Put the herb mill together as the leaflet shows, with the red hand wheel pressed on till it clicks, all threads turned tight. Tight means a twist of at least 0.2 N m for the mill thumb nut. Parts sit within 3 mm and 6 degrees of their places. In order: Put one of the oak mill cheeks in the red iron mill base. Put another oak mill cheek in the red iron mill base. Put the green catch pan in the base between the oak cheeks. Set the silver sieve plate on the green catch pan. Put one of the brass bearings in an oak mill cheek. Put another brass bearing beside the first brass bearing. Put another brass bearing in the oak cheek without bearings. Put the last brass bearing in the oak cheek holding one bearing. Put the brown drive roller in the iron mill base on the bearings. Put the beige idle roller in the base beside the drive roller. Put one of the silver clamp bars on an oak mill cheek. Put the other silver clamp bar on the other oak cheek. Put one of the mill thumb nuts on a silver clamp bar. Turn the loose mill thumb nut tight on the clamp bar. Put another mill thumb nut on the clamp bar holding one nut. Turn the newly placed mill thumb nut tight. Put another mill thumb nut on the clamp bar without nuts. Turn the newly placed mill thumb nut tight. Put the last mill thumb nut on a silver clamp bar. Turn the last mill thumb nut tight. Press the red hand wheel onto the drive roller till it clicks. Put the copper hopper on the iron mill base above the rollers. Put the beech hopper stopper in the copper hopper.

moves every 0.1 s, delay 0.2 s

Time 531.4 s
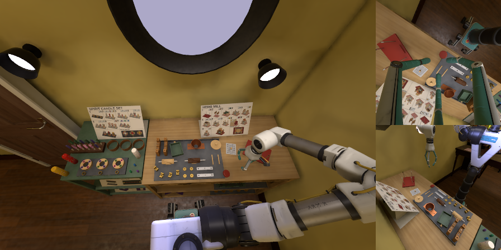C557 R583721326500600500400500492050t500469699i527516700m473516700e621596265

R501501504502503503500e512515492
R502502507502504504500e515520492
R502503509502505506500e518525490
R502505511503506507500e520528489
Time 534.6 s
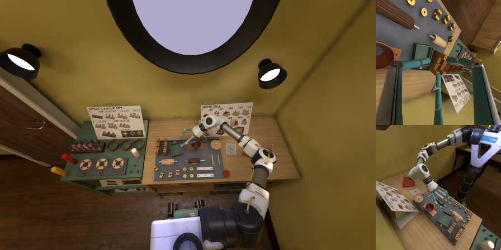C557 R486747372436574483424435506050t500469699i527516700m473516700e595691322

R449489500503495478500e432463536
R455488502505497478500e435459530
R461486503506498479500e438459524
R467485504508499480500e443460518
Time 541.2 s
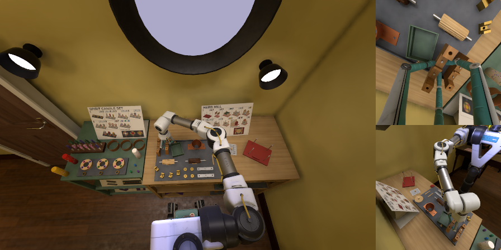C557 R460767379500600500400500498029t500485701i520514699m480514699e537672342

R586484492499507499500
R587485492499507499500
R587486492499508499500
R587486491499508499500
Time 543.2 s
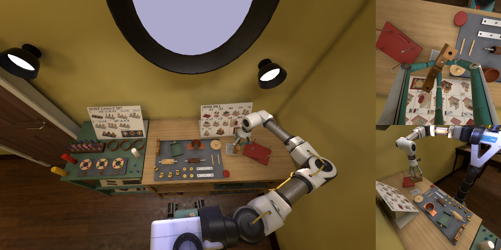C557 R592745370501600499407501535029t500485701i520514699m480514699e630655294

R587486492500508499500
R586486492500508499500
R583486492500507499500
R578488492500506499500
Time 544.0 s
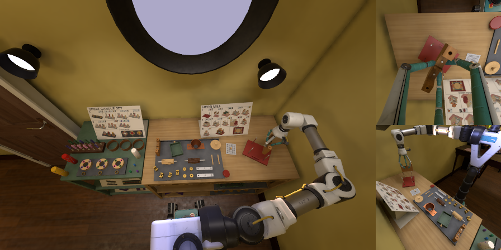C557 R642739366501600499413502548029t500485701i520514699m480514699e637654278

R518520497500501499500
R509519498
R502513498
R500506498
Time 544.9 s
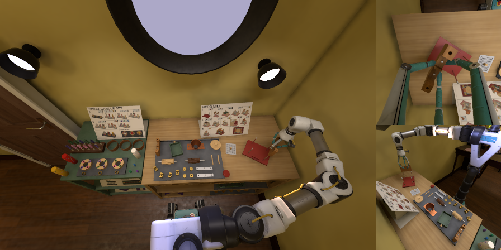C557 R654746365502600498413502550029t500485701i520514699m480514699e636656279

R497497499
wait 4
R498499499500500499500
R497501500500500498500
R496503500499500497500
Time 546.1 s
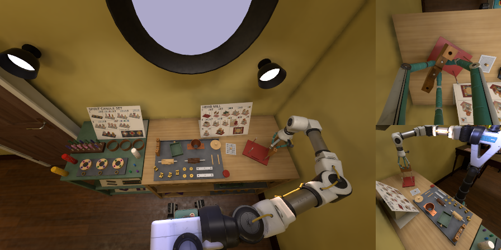C557 R653747365504600498413504550029t500485701i520514699m480514699e636656280

R499505498
hold
hold
hold
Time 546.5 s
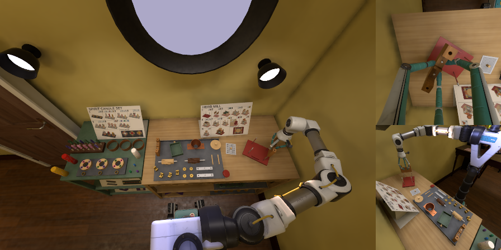C557 R653750365505600497413505550029t500485701i520514699m480514699e636655280

hold
R498504499
R498512499
R499521499
R499528499
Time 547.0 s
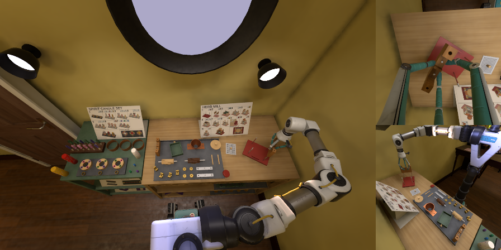C557 R653751365505600498413505550029t500485701i520514699m480514699e636656280

R499532499
R498534499
R499535499
R498534499
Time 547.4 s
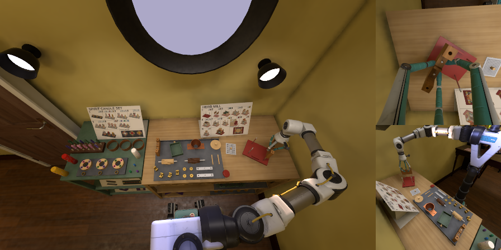C557 R653757365505600497413505550029t500485701i520514699m480514699e635658283

R499531499
R499527499t500515496i499495501m501495501
R499521499t500519495i498493502m501493502
R498515499t500521494i497490502m501490502
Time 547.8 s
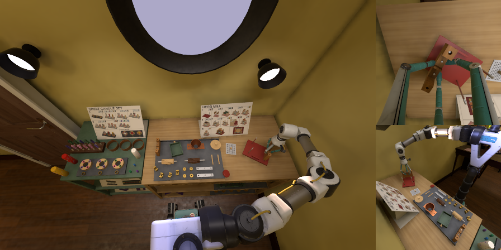C557 R653768365504600497413505550029t500485701i520514699m481514699e633661286

R498508499t500523491i496486499m501486500
R498503499t500523491i495482496m502482497
Ri496481495m502480495
hold
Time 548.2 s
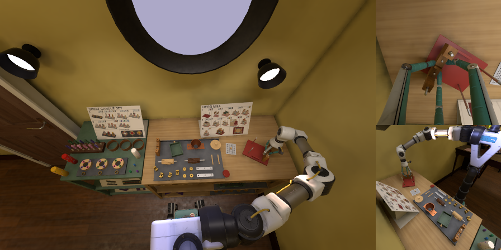C557 R653776365504600497413505550030t500485702i520515702m481515702e632664288

hold
hold
Rt500487499i510506500m491505500
Rt500490498i514508500m486508500
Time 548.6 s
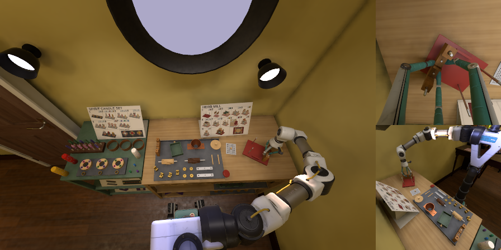C557 R653776366504600498413505550029t500484702i520512701m481512700e632664288

Rt500492497i514508500m486508500
Rt500487499i509506500m490507500
Rt500488500i499499500m500500499
Rt500493501i496497500m504497500
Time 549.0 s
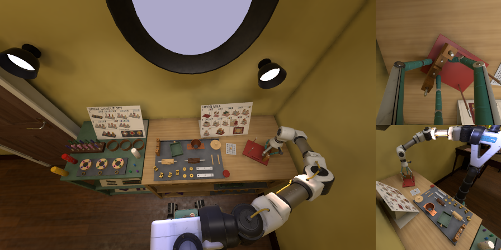C557 R653776365504600497413505550055t500474699i533520700m467520700e632664288

Ri495496499
Rt500503500m503497500
hold
hold
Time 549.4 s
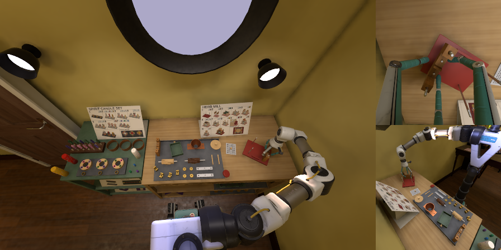C557 R653776365504600497413505550056t500465700i529517700m470518700e632664288

hold
R498489499t500503499i497498499m503498499
R497479499t500508498i491495498m509495498
R495465499t500503500i498499500m503499500
R490454499500499500500t500499501i501501501m499501501
R475448501i504502501
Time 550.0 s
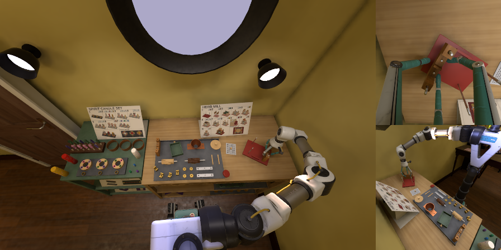C557 R653775365505600498413505550047t500470699i526515699m474515699e633663287

R458448502500497500500
R438461503500496500500
R423476504500495500500
R414490504499494501500e495495514
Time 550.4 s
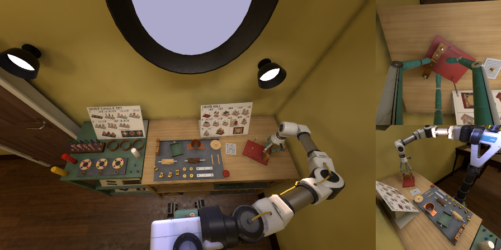C557 R647761366505600498413505549049t500469700i527516699m473516700e635658283

R410498505499493501500e492497519
R409501504499493501500
R408502503500493501500
R409503503500493501500
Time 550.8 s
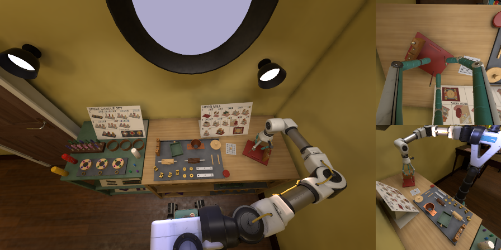C557 R624755368505600498410505544050t500469700i527516699m473516700e634656285

R409503503500493502500
R408503504500493502500
R408503504500493501500e473502543
R408503503500493501500
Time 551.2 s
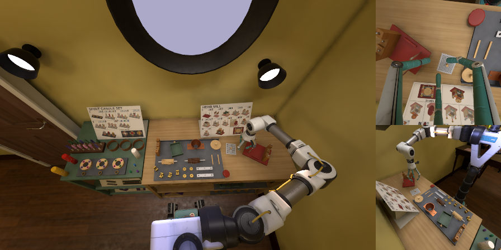C557 R596757370504600499407504537050t500469700i527516699m473516700e630657294

R409502503500493501500
R409502503500493501500
R409502503500493501500
R409503503500492501500
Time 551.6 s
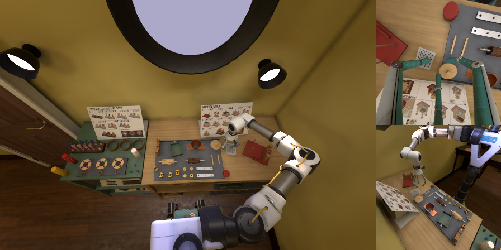C557 R569758371503600499405504530050t500469700i527516699m473516700e621658308

R409503504500492501500e448507544
R409503504501493501500e444507542
R409503504501493501500e441506539
R408503503501493501500e437508536
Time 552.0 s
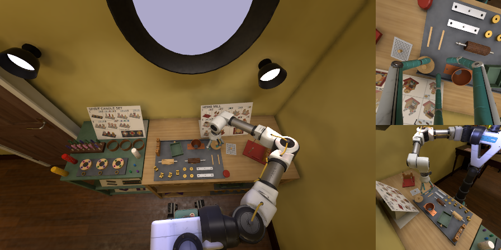C557 R541759373503600499402503522050t500469700i527516699m473516700e607660322

R409503503501493501500e433508533
R408503503501493501500
R409503504501493501500
R409503504500493501500
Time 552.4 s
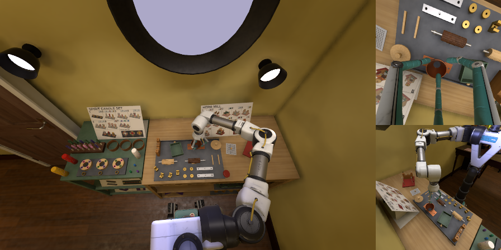C557 R514761375502600499401502515050t500469700i527516699m473516700e587662335

R409503504501493501500
R408502504501493501500
R409502503501493501500
R413503502501493501500
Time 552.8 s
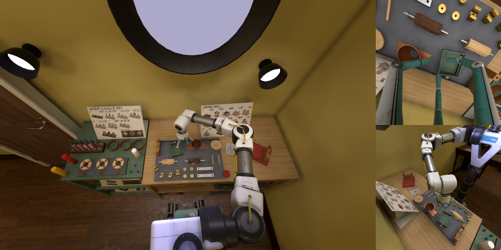C557 R487762376502600499400502507050t500469700i527516699m473516700e564666342

R418503502501494501500
R426502502501495501500
R435502502
R447505501501498501500
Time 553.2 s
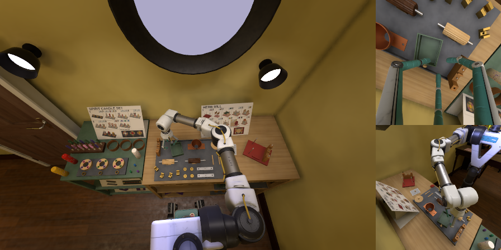C557 R460763378501600499400501500050t500469700i527516699m473516700e538669343

R458509501
R472513500
R484515500
R493511499
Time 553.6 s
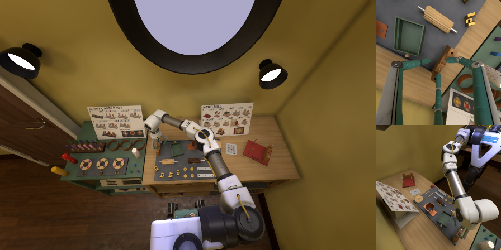C557 R444764379501600499400501497050t500469700i527516699m473516700e519672338

R498506499
hold
hold
hold
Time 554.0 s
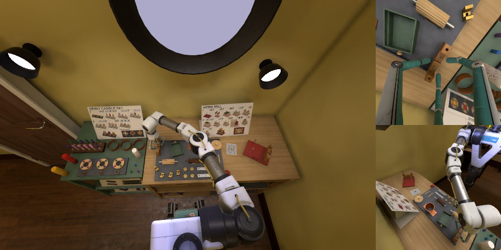C557 R439769379500600500400500497050t500469700i527516699m473516700e514674336

hold
hold
R500500499
hold
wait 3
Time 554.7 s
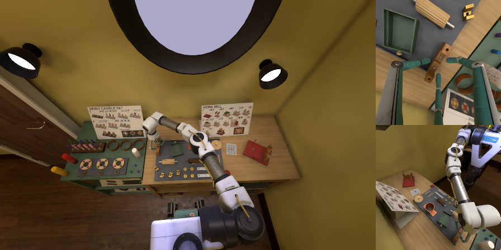C557 R439769379500600500400500497050t500469700i527516699m473516700e514674336

R500506498
R500513498
R500519498
R500520499
R500518499501500500500
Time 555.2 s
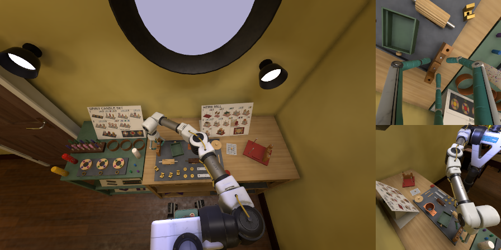C557 R439771379500600500400500497050t500469700i527516699m473516700e514675336

R500515499
hold
R499504499
hold
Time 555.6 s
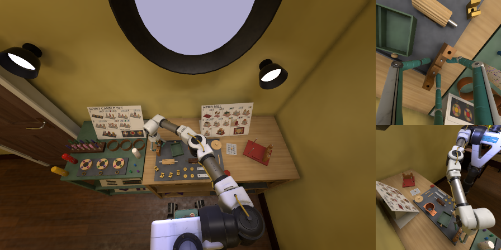C557 R439777379500600500400500497050t500469700i527516699m473516700e512679334

hold
hold
Rt500513500i492495500m508495500
Rt500511501
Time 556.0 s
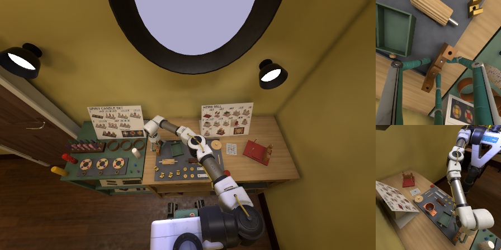C557 R439778379500600500400500497050t500469700i527516699m473516700e512679334

Rt500512501
Rt500513500i498499500
Rt500513499i498498500m502498499
Rt500515498i497496500m503496499
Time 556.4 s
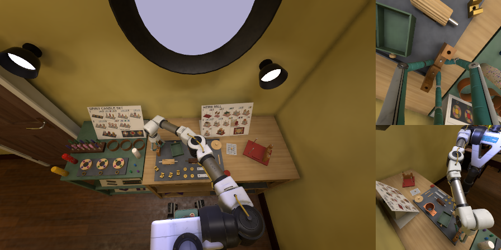C557 R439778379500600500400500497032t500480701i520512700m480512700e512679334

Rt500518496i496493499m504493498
Rt500521494i495490498m504489497
Rt500523492i494486497m505486496
Rt500523491i494482495m505481495
hold
